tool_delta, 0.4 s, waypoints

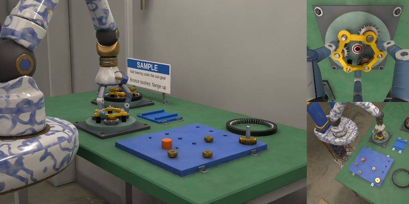R -144 342 1398, 1 100 0, -99 1 -14, 85, tips 0 -52 147, 44 25 146, -43 24 146. Base. Camera 1223, 0 22 98, 100 0 0

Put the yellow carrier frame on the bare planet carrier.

R500500497500500500486t500502500i497498500m502499500 B500500500
